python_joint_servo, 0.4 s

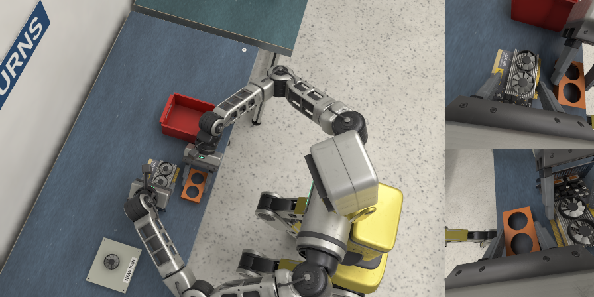R joints 65 35 -69 102 -86 61 -34, 428 16 18, -1 71 -70, 100 3 1, 58. L joints 66 27 -57 76 -88 77 -49, 535 46 18, 2 -63 -78, -100 -3 0, 75. Torso joints 219. Base. Camera 275 449 1377, 8 -39 -92, -94 -32 6
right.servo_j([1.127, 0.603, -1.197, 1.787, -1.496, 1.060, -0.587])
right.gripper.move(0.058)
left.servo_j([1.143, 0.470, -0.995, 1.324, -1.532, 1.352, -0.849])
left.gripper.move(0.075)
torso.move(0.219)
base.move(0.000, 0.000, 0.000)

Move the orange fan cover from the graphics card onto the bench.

right.servo_j([1.123, 0.598, -1.198, 1.774, -1.496, 1.059, -0.597])
right.gripper.move(0.072)
left.servo_j([1.121, 0.462, -1.025, 1.309, -1.566, 1.340, -0.859])
torso.move(0.217)
